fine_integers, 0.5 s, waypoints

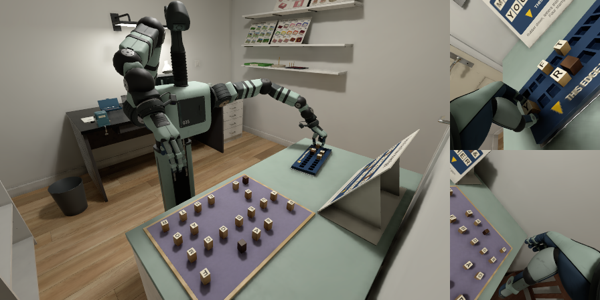R 482 -291 303, 0 0 -100, 100 0 0, 81, tips 13 -10 103, 18 89 104, 3 90 105, -11 90 102. L 455 632 33, 0 0 -100, -98 -21 0, 10, tips 13 -24 104, 13 -55 105, 6 -38 52, -9 -36 47. Base. Camera 924 -498 561, -67 59 -45, 66 75 -1
48240,-29131,30283,-22205,-22201,19,8060,1253,-1035,10329,1775,8898,10428,331,8962,10528,-1055,8989,10218,45529,63234,3296,24431,-19689,2,1011,1326,-2371,10421,1263,-5457,10533,580,-3826,5233,-907,-3579,4672,0,0,0

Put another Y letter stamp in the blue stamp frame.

48232,-29099,30297,-22203,-22201,15,8060,1251,-1032,10330,1776,8897,10428,329,8961,10529,-1056,8988,10219,45672,62596,5644,24431,-19687,1,1488,1323,-2053,10420,1261,-5788,10534,580,-3726,5534,-907,-3479,4872,0,2,3
